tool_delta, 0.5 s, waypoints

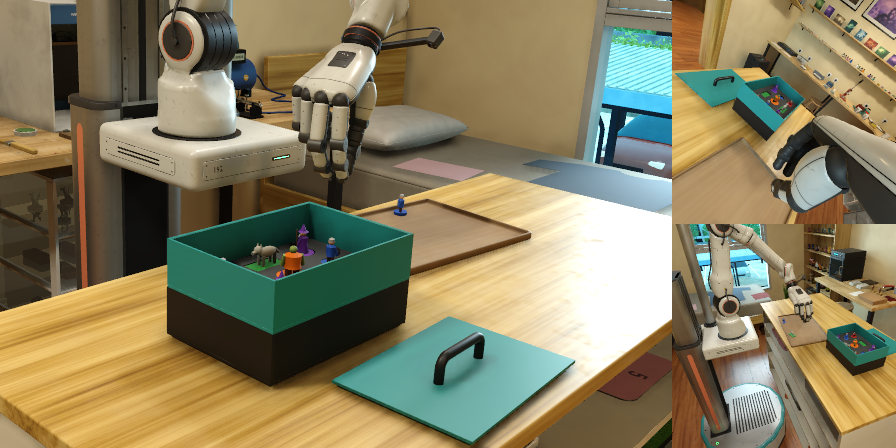R 27 321 1291, 0 100 -4, -49 -4 -87, 13, tips 21 49 176, 34 84 178, 9 84 178, -14 57 94, -30 55 85. Base. Camera 1314, 2 31 95, 100 -6 0

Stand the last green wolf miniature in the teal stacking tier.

R452430541500498500501t500500500m500499500r500500500l500500500 B500500500
